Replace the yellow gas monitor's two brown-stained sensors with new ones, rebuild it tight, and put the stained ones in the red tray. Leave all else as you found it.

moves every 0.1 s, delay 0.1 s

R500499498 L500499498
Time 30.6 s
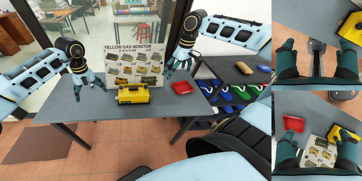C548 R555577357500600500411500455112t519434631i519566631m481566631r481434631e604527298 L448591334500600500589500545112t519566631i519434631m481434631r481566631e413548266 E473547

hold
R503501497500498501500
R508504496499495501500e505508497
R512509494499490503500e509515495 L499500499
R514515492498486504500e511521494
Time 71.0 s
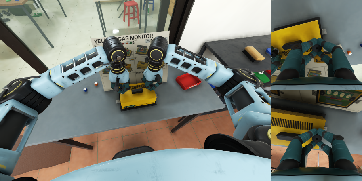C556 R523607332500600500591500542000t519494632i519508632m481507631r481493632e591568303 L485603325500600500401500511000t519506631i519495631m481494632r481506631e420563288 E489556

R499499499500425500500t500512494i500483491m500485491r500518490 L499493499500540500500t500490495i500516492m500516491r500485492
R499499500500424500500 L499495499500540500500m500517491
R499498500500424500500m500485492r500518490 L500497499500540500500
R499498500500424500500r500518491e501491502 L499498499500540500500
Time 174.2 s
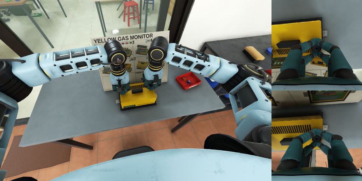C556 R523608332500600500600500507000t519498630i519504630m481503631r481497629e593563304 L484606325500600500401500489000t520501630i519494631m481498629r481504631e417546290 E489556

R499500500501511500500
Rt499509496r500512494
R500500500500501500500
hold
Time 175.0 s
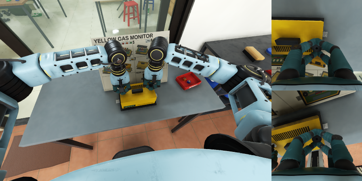C556 R523608332500600500600500493000t519498630i519504630m481503630r481496629e593564304 L485606325500600500402500482000t520501630i519494631m481498629r481505631e417546290 E489556

R499499500500496500500t499490501i500507500m500509500r500491501 L499500499500504500500m500512494
R499499500500492500500t499487501i500511501m500512501r500489502 L499501499500507500500
R499499500500485500500t500487502i500512501m500513502r500488502 L500501499500514500500e500497500
R500499499500476500500t500493501m500512502 L500502499500523500500
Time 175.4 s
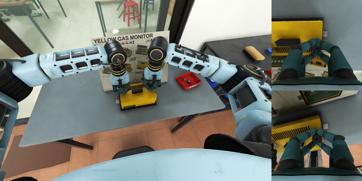C556 R523608333500600500600500498006t518488630i519511630m481510630r481489630e592564304 L484607325500600500401500486000t520500630i519494631m481498629r481505631e417546289 E489556

R500499499500463500500t500498501i500503501m500509501r500497501 L500501499500537500500
R500499498500447500500m500503500e500493502 L500501499500554500500
R500499499500434500500t500501500i500499500m500499500 L500501498500566499500
R500499499500427500500m500497500 L500501498500573499500
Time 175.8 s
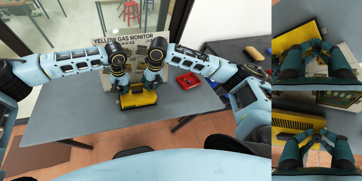C556 R523608332500600500591500542016t519484632i519516631m481519631r481484631e593563304 L484608325499600500405500532000t520500629i519493631m481498629r481506632e417546289 E489556

R500499499500424501500m500497500 L500501499500576499500
R500499499500424501500 L500501499500577500500
R500500499500424500500e501494501 L500501499500577500500
R500500499500424500500 L500500499500576500500
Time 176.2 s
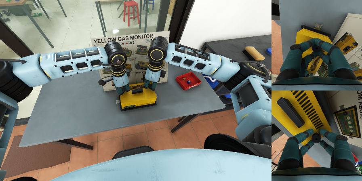C556 R523608332500600500526500597014t519485631i519515631m481516631r481485631e593561304 L485608325500600500463500593000t519500629i519493631m481499629r481506632e417546289 E489556

R499499499500424500500 L499500499500576500500
R499499499500424500500 L499500499500576500500
R500499499500424500500 L499500499500576500500
R500499499500424500500e501494501 L500500499500577499500
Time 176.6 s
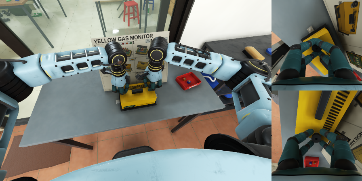C556 R523608333500600500442500582014t519485631i519515631m481515631r481485631e593559304 L485608325499600499548501588000t519499629i519492631m481499628r481507632e418546289 E489556

R500499499500424500500 L500500499500577499500
R499499499500424500500 L499500499500577499500
R499499499500424500500 L499500499500576500500
R500499499500424500500 L500500499500576500500
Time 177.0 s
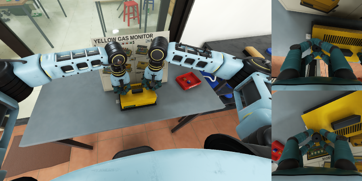C556 R523607333500600500400500507014t519485631i519515631m481515631r481485631e594558304 L485608325500600499598500518000t519499629i519492632m481499628r481507632e418546289 E489556

R500499499500424500500e498494502 L500500499500576500500
R500500499500424499500 L500500499500576499500t499494497
R499500499500424500500 L499500499500577499500
R499500499501424500500 L500500499500577499500
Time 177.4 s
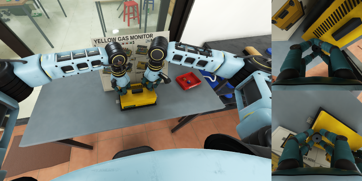C556 R523608333500600500431500428014t519485631i519515631m481515631r481485631e594556305 L485608325499600500576500436000t519499629i519491632m481500628r481507632e418546289 E489556

R499499499501424500500 L500499499500577500500
R500499499501424500500 L500499499500576500500
R500499499500424500500e500495501 L500500499500576500500i500520490
R500499499500424500500 L500500499499576500500t499496498i500519491m500508496r500484491
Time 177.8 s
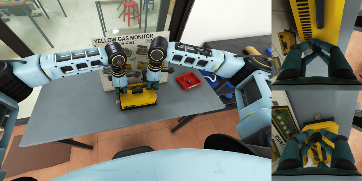C556 R523608333500600500512500401014t519485631i519515631m481515631r481485631e594556305 L485608325500600500498500400000t519499629i519490633m481500628r481507632e417546289 E489556

R500499499500431500500 L500500499499570500500r500483491
R500499498500442500500 L500499499500559500500t499493497i500521490m500510495r500481490
R500499498500457500500 L500499499500543500500t499494497i500520490m500509496r500482491
R500499498500472500500 L500499498500528500500
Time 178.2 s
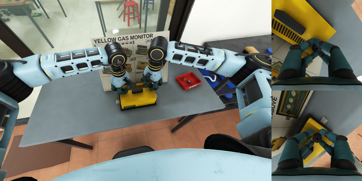C556 R523607332500600500578500437014t519485631i519515631m481515631r481485631e594554305 L485608325500600500429500430000t519500629i519490633m481500628r481507632e417546289 E489556

R500499499500484500500 L500500498500516500500t499493497i500521490m500510495r500481490
L500500499500508500500t499496498i500518492m500507497r500484492
hold
Lt500493497i500521490m500510495r500481490
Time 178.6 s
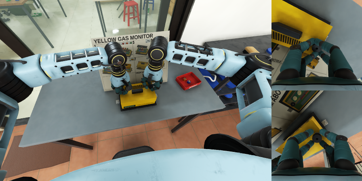C556 R523607332500600500589500454014t519485631i519515631m481515631r481485631e594554305 L485608325500600500416500445000t519500629i519490633m481500629r481508633e417546289 E489556

Lt500496498i500517492m500506497r500485492
hold
Rt500505500i500495500m500495500r500506500 Lt499493497i500520490m500510495r500481490
L500499498500499500500t499498498i500514492m500504497r500488493
R500500499501502500500t500505500m500495500r500506500 L500499498500498500500t499508501i500504496m500494501r500499497
